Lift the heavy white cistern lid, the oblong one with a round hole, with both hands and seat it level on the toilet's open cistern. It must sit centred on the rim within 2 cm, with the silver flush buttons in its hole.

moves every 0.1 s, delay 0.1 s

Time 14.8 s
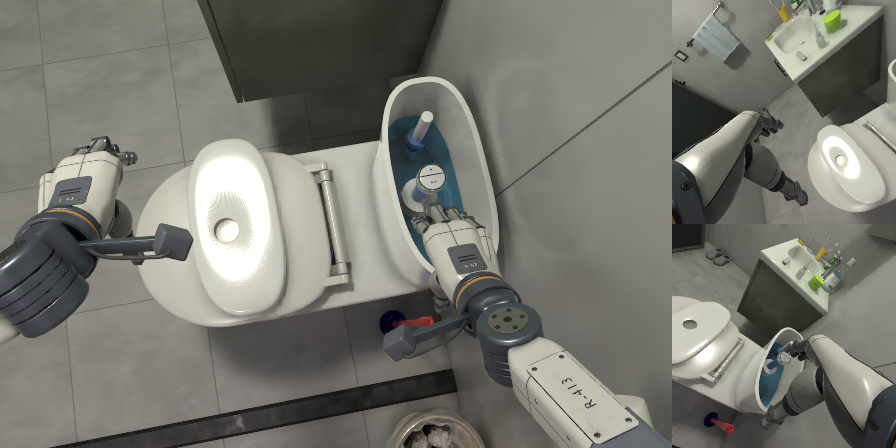C579 R540675269500600501482500598096t515488623i521606624m504606625r487607622l472604602e562577205 L450651280500600500519500402096t515512623i521394624m504394625r487393622l472396602e397623224

hold
Rt507504501i500503499m500501500
Rt537527501i501509496m500509499r500504499
Rt558557487i503525486m500522495r499513495l497504497
Rt551582467i505531479m500539482r497528485l494509493
Rt512589453i505530475m500536479r495531480l490516486
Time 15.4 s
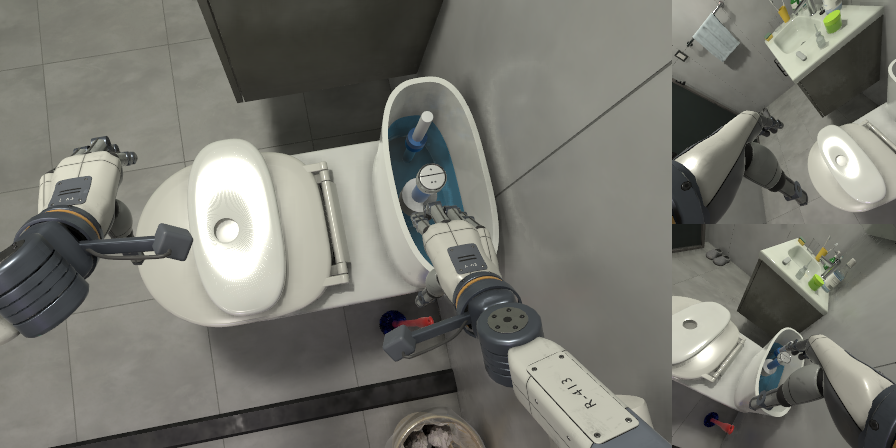C579 R540675269500600501482499598082t563524620i523621617m504622623r487615619l471605602e562577205 L450651280500600500519500402096t515512623i521394624m504394625r487393622l472396602e397623224

Rt487563463i503517483l491516485
Rt479533481i501505495m501508493r498510491l494508492
Rt488509496i500497502m501500500l497503496
Rt496503499i499480512m500488509r500496503l499500499
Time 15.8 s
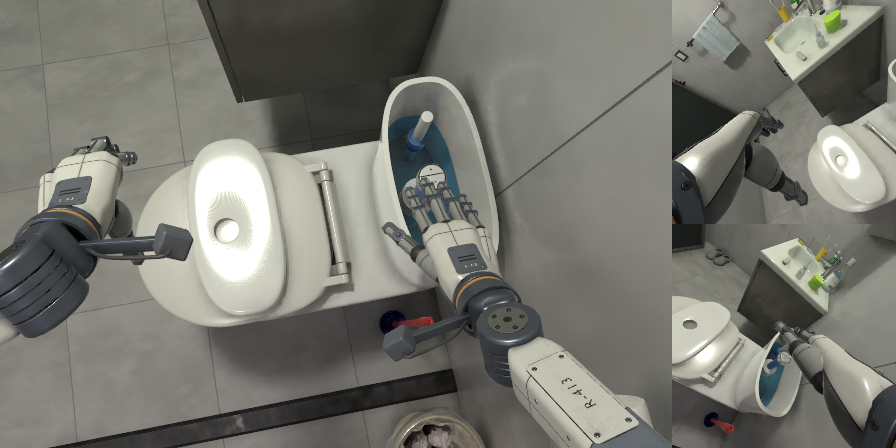C579 R541675269500600501482500598031t562600576i526641600m504652604r483642600l462618591e562577205 L450651280500600500519500402096t515512623i521394624m504394625r487393622l472396602e397623224

Rt501498501i497457512m500463516r502477513l501492504
Rt504496503i497449502m500444509r503454513l504473508
Ri498461493m500451500r503448502l506458502
Rt504497501m500469492r502463495l505464495
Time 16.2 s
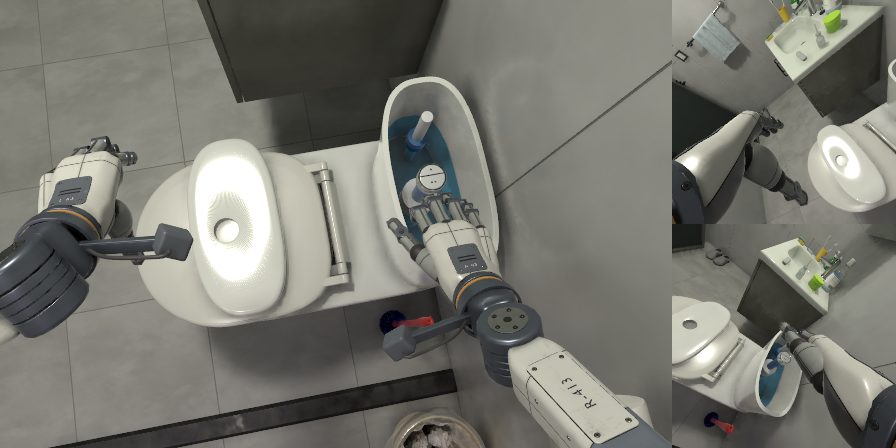C579 R541675269500600501482500598000t562598578i523592611m504604619r485608615l464599600e562577205 L450651280500600500519500402096t515512623i521394624m504394625r487393622l472396602e397623224

Rr501482494
Rt501498501i500498499r501492497
Rr500496498l501497497
Rt500499501r500498498
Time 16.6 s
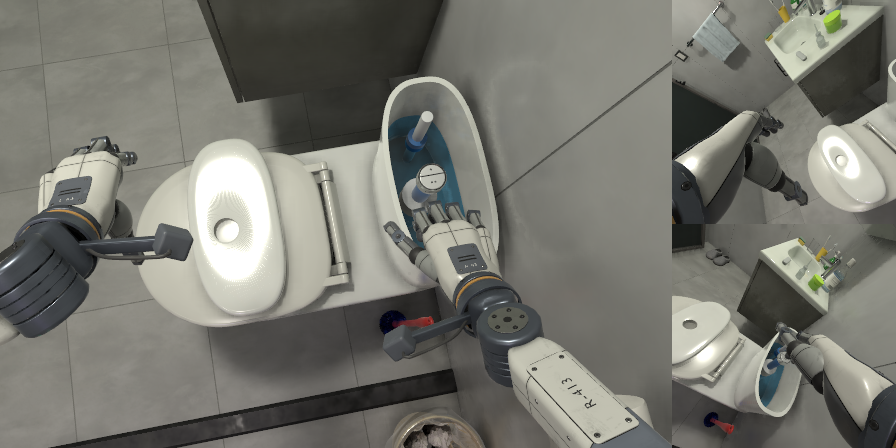C579 R541675269500600501482499598000t564596579i523581605m504585612r487580607l468571593e562577205 L450651280500600500519500402096t515512623i521394624m504394625r487393622l472396602e397623224

R499500500500499500500
R498500500501498501500
R496501500501497502500
R495501500502495503500
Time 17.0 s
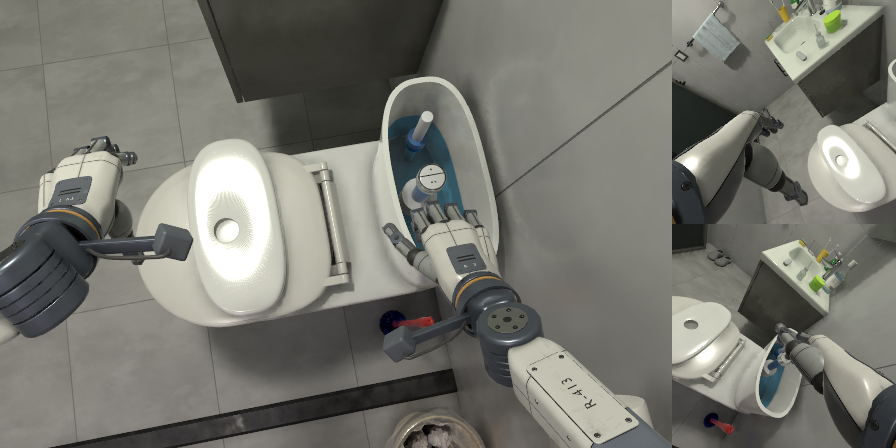C579 R540675269499600501480499598000t564596580i523580605m504585612r487579606l469569591e563578204 L450651280500600500519500402096t515512623i521394624m504394625r487393622l472396602e397623224

R494500501503494503500
R493498503505494503500e514514489
R494496505506495504500e516518487
R497495507507497504500
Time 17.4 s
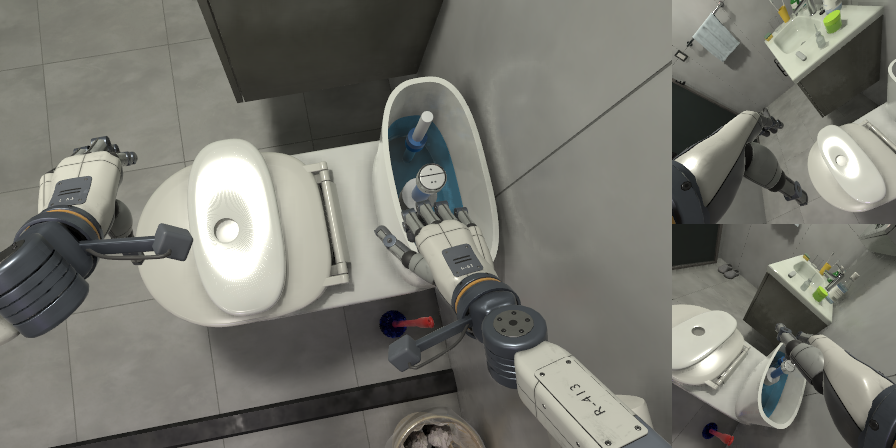C579 R537675270494600507472492596000t564596580i523580605m504585612r487579606l469569591e569584200 L450651280500600500519500402096t515512623i521394624m504394625r487393622l472396602e397623224

R501493509507501503500
R505491510507504502500
R508490511506507502500e510516486
R509491511505508502500e510517487
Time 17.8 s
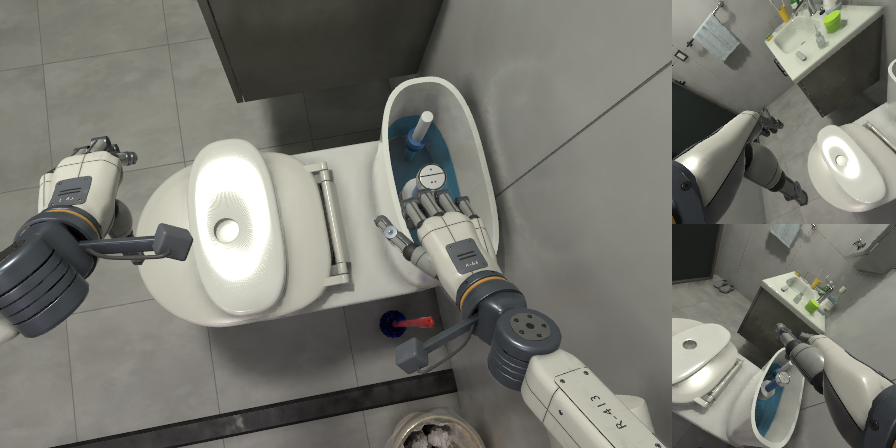C579 R538671274491598517475481595000t564596580i523580605m504585612r487579606l469569591e574590194 L450651280500600500519500402096t515512623i521394624m504394625r487393622l472396602e397623224

R508491510505509503500e509517488
R507491510504509503500e508517490
R505492510503508503500e507518492
R503492510503507503500e506519494
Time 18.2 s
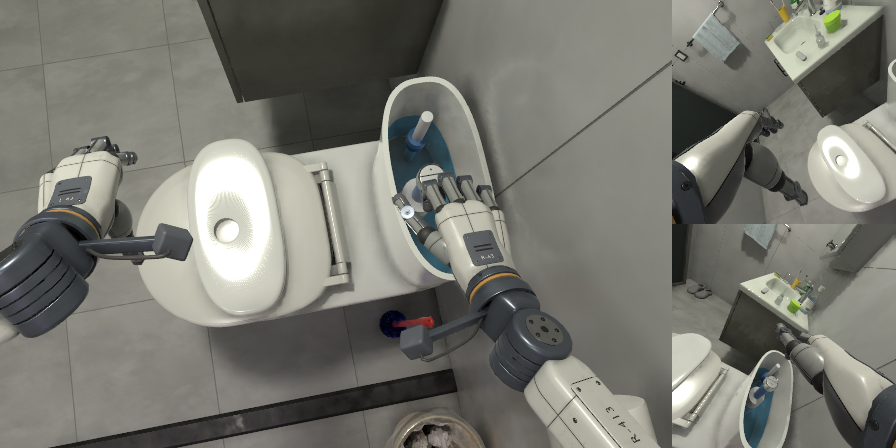C579 R541667279489596525488474596000t564596580i523580605m504585612r487579606l469569591e577598190 L450651280500600500519500402096t515512623i521394624m504394625r487393622l472396602e397623224

R499492510503507504500e505520496
R496493510502506504500e504520499
R492493510501505504500e503519502
R489492510500503504500e502519505
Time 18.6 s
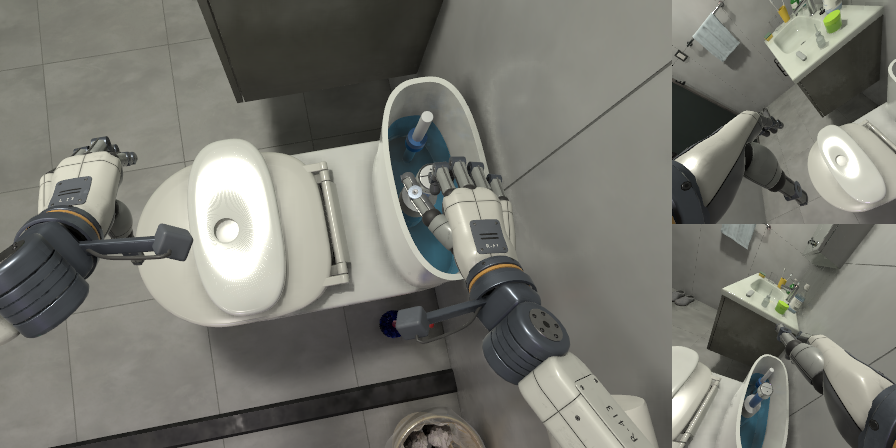C579 R541664283486595529499470596000t564596580i523580605m504585612r487579606l469569591e579606190 L450651280500600500519500402096t515512623i521394624m504394625r487393622l472396602e397623224

R486491509500501503500e501519508
R484490509500500503500e500516510
R482489509e498513513
R481488508499499501500
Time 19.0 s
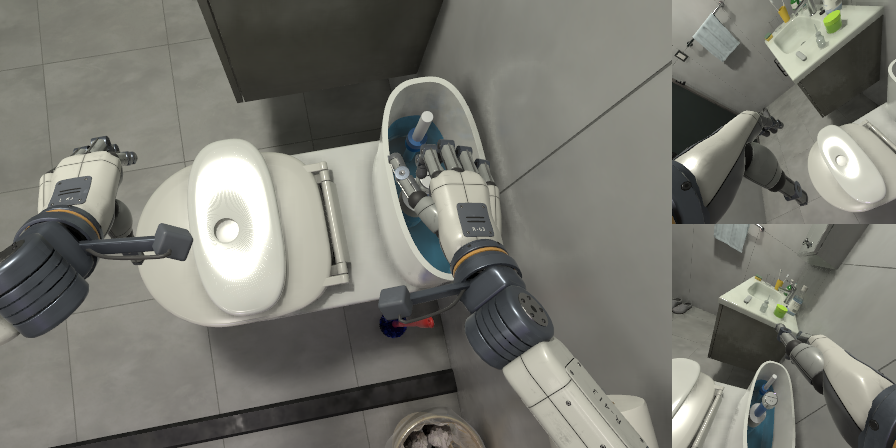C579 R535660287481594529503471596000t564596580i523580605m504585612r487579606l469569591e579613194 L450651280500600500519500402096t515512623i521394624m504394625r487393622l472396602e397623224

R479487507499497501500
R479486506499496500500
R479485505499496499500e496506517
R480485504499496498500e495499516 Le500499501
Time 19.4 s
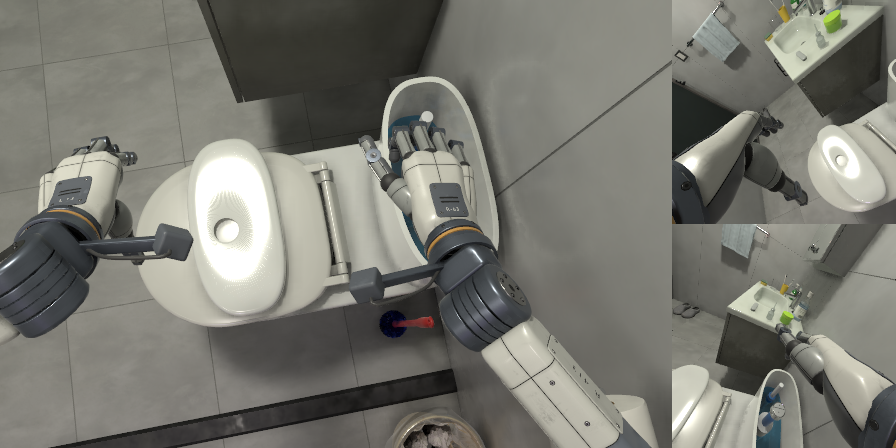C579 R526655290480594526499473596000t564596580i523580605m504585612r487579606l469569591e577617200 L450651280500600500519500402096t515512623i521394624m504394625r487393622l472396602e397622224

R481484503500495497500e495496515 Le500500501
R482483502500495497500e496497514
R483484501500496497500e495496513 Le499500500
R486485500500496496500e495495512
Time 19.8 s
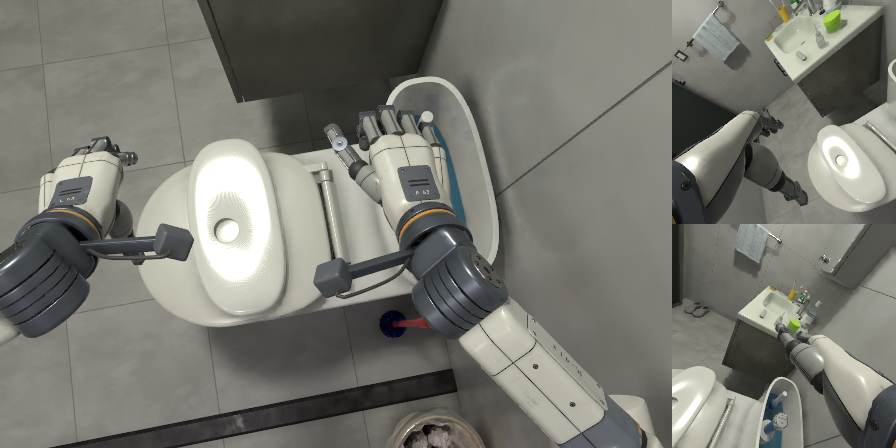C579 R518648290482595524491474596000t564596580i523580605m504585612r487579606l469569591e574615206 L450651280500600500519500402096t515512623i521394624m504394625r487393622l472396602e397622224

R488485500500496496500e495493511 Le499499500
R489487499500496496500e495493509
R491488499500497497500e495494508
R493490499500497497500e496494506
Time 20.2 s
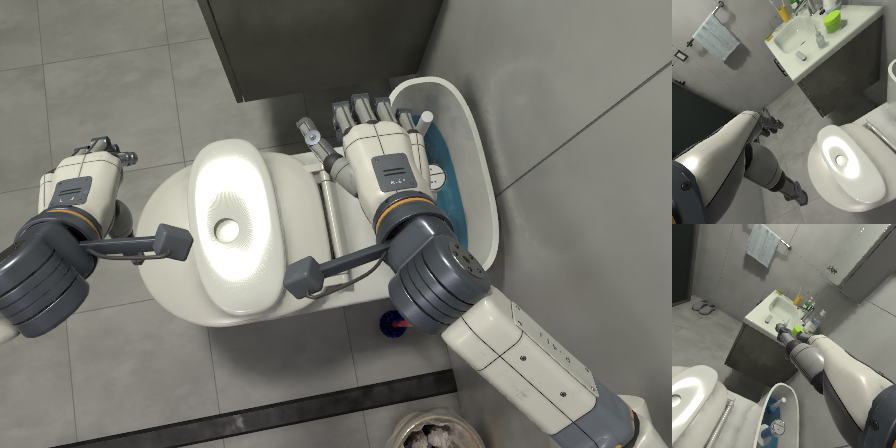C579 R512642290486596523484475595000t564596580i523580605m504585612r487579606l469569591e572613211 L450651280500600500519500402096t515512623i521394624m504394625r487393622l472396602e396622224

R495492499500498497500e497495505
R496493499500499498500e497494504
R497495499500499498500e498496503
hold
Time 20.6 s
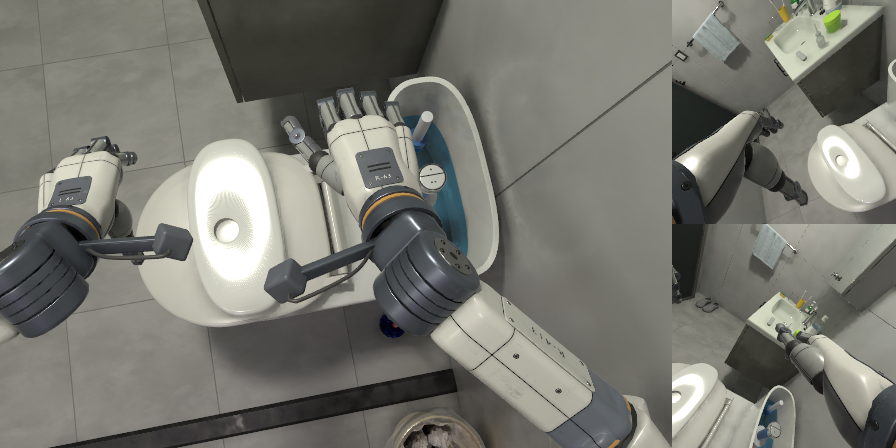C579 R510639290489597523481475595000t564596580i523580605m504585612r487579606l469569591e571610212 L450651280500600500519500402096t515512623i521394624m504394625r487393622l472396602e396622224

R499499500
hold
hold
R498500502 L499499499499498497500
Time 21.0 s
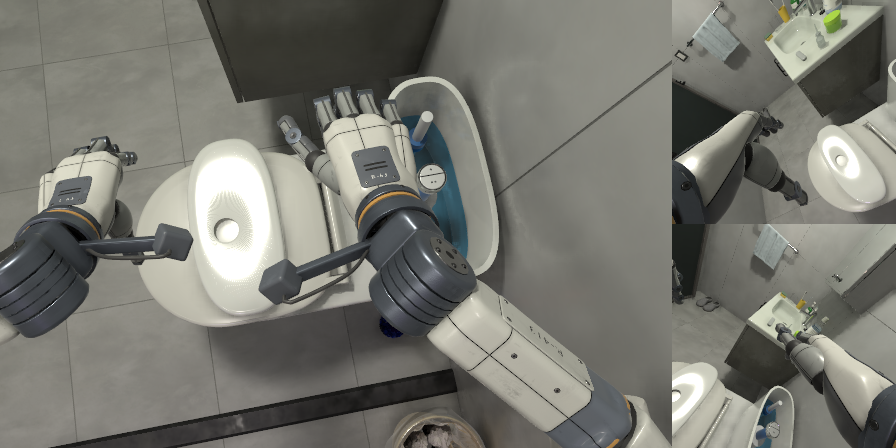C579 R510639290490597523480476595000t564596580i523580605m504585612r487579606l469569591e571610213 L450651280500600500519500402096t515512623i521394624m504394625r487393622l472396602e396622224

R495501504 L497499498499497493500
R493502506501500500500 L495499496498495489500
R492502507 L495499495498494487500
R491502509501499501500 L495499495498493485500
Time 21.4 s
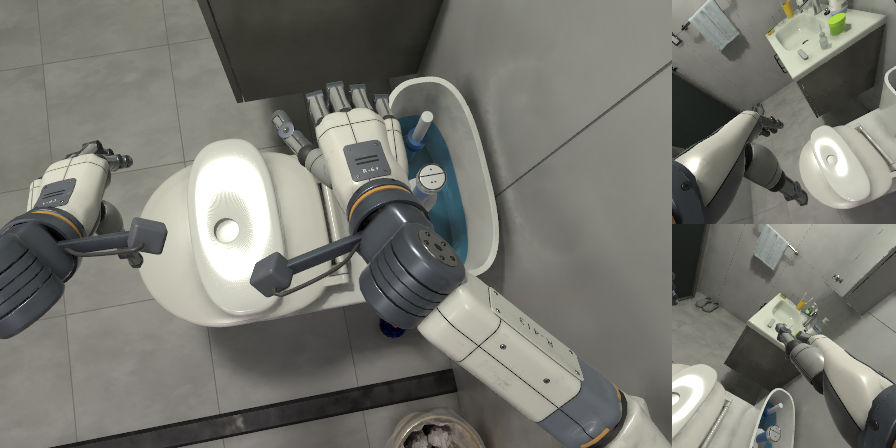C579 R507639292490597524480475595000t564596580i523580605m504585612r487579606l469569591e570610215 L449651279515599498525494403096t515512623i521394624m504394625r487393622l472396602e392625222

R490502510501499501500 L495500495497493483500
R489503509502500500500 L494500494497492483500
R489503509 L494500494497492483500
R489502510501500501500 L494499494497492483500
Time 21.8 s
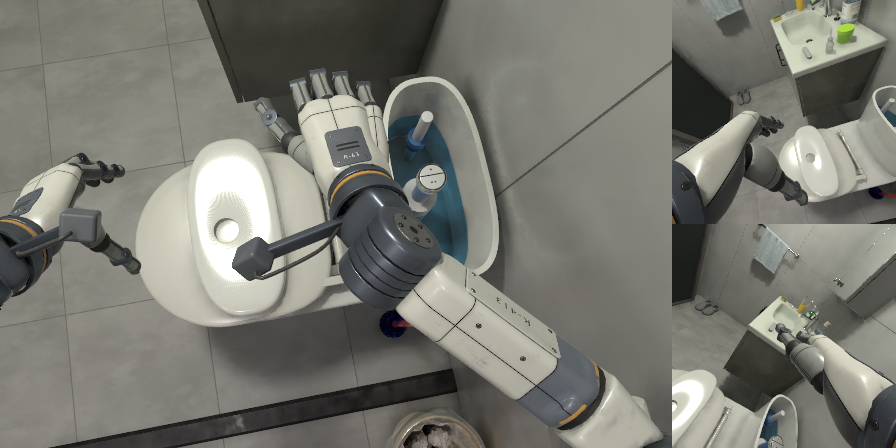C579 R503640296489596525480473594000t564596580i523580605m504585612r487579606l469569591e567610220 L448650276539592497533483407096t515512623i521394624m504394625r487393622l472396602e386631217

R489502510501500501500 L494500494496492483500
R490502509502500501500 L494500494497492483500
R490503509 L494500494497492483500
R489503510 L494500493497492483500
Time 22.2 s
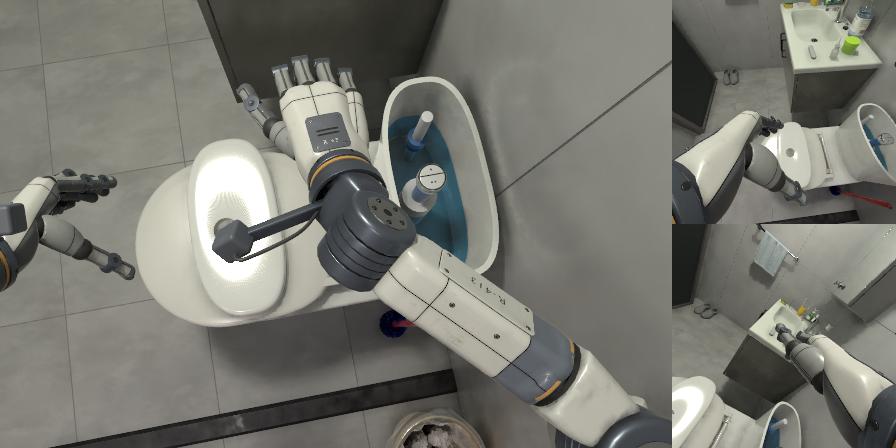C579 R498641300488595527480471594000t564596580i523580605m504585612r487579606l469569591e563610224 L446650273562579499538469413096t515512623i521394624m504394625r487393622l472396602e381637211

R489502510501500501500 L495501493497493483500
R489502509502499501500 L495501494497493483500
R490502509 L495501494497492483500
R490503510501500500500 L495501493497492483500
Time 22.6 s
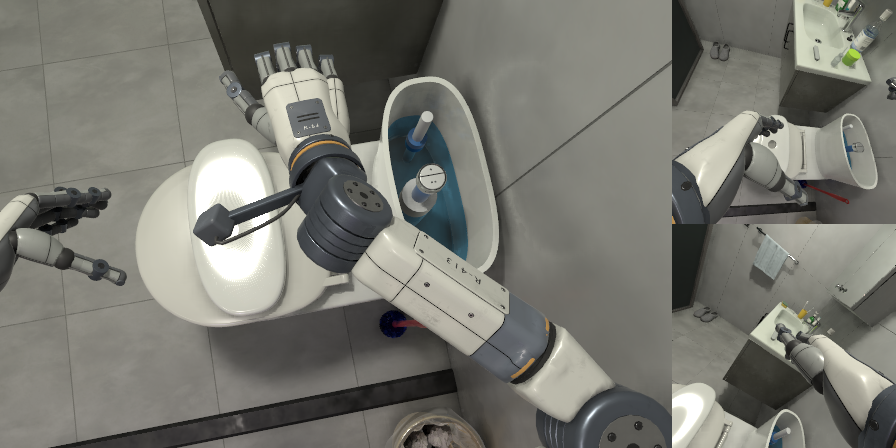C579 R494642305487595528480469593000t564596580i523580605m504585612r487579606l469569591e559611228 L445649271580560505538456419096t515512623i521394624m504394625r487393622l472396602e376644203

R489502510502500501500 L495501493497492483500
R489502510 L496501493497493483500
R489502509e489498509 L496500493497493483500
R489503510502500500500e490497508 L495501493496492483500
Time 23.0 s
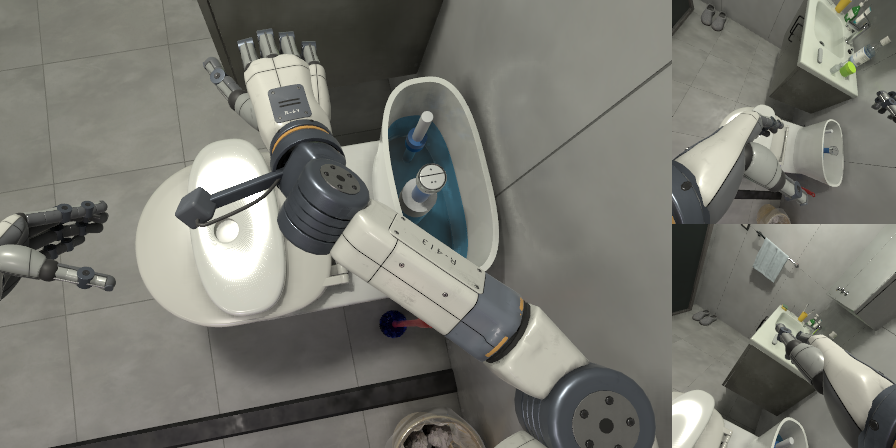C579 R489643309486594530480468593000t564596580i523580605m504585612r487579606l469569591e555611232 L443648268591539512534443425096t515512623i521394624m504394625r487393622l472396602e373650194

R489503510e490500508 L495501492495492483500
R488503511502500501500 L496501492494493483500
R487503511 L496501492493494484500
R487503512501500501500 L495501492492494484500
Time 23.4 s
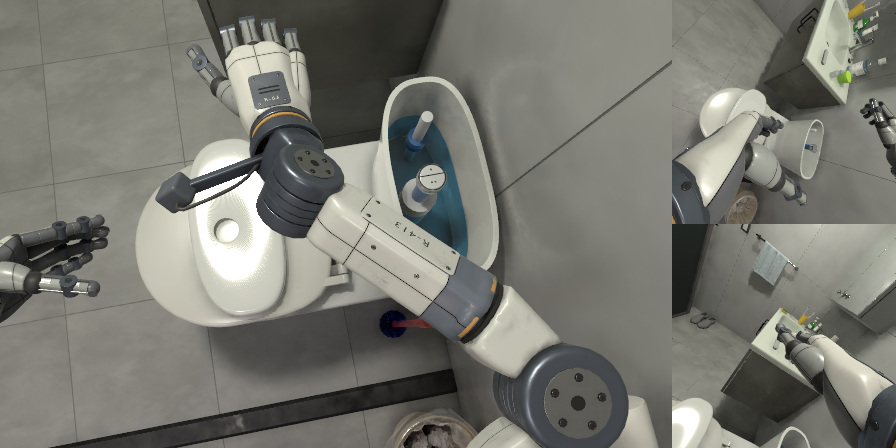C579 R484644314485594532480466592000t564596580i523580605m504585612r487579606l469569591e550611235 L441648265597516520526429434096t515512623i521394624m504394625r487393622l472396602e372654185

R486502512502499501500 L496500492492494484500
R486503513 L496500492491495485500
R486503513502500501500 L496500491489496485500
R485503513502500501500 L495499491488497485500
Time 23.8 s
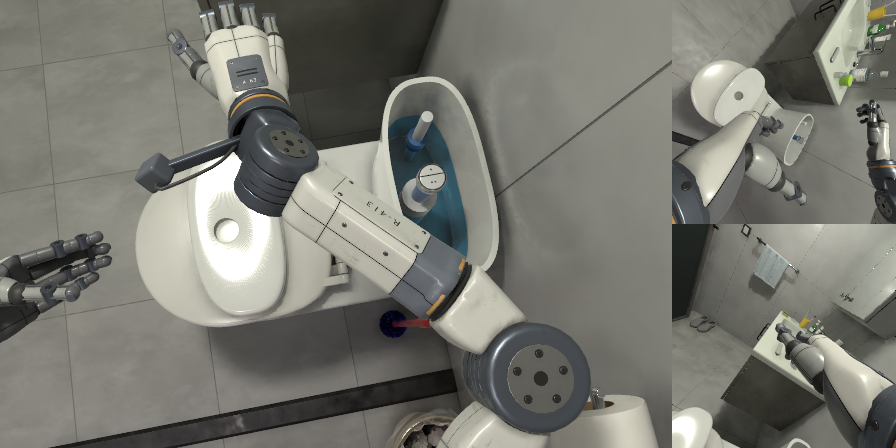C579 R478646320484593534480463591000t564596580i523580605m504585612r487579606l469569591e544612239 L439647262596497527512416447096t515512623i521394624m504394625r487393622l472396602e371657178

R485503513502500501500 L496499491487498486500
R485504514502500501500 L496499491487499487500
R485504514502500501500 L495500491486499488500
R485503513502500500500 L495499491486500488500
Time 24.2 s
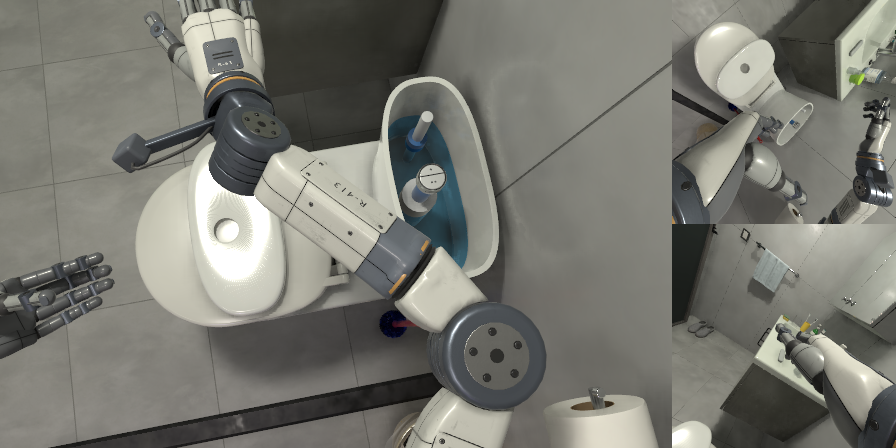C579 R471647326482592536480461590000t564596580i523580605m504585612r487579606l469569591e536614243 L437646258593484532495406465096t515512623i521394624m504394625r487393622l472396602e370657174

R485503514502500500500 L495499491485501488500
R485504514502500501500 L495499491485502489500
R484504514503500501500e481501505 L496499491485502489500
R484503513503500501500 L496498491484502489500
